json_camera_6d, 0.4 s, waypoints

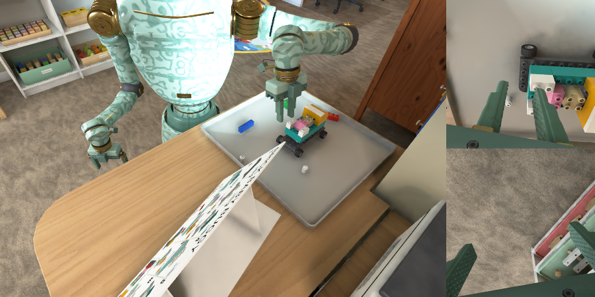R -460 74 1115, -1 67 74, 100 2 0, 110. L 187 -100 803, 11 78 61, 86 -39 33, 30. Base. Camera 1440, 1 -67 -74
{"right": {"position": [-0.460, 0.074, 1.115], "rotation": [0.018, -0.741, 0.671, 1.000, 0.021, -0.004], "gripper": 0.110}, "left": {"position": [0.187, -0.100, 0.803], "rotation": [-0.496, -0.490, 0.717, 0.861, -0.385, 0.333], "gripper": 0.030}, "base": [0.000, 0.000, 0.000]}

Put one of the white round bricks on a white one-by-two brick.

{"right": {"position": [-0.460, 0.074, 1.115], "rotation": [0.018, -0.741, 0.671, 1.000, 0.021, -0.004], "gripper": 0.110}, "left": {"position": [0.142, -0.067, 0.799], "rotation": [-0.002, -0.628, 0.778, 0.998, -0.050, -0.039], "gripper": 0.030}, "base": [0.000, 0.000, 0.000]}
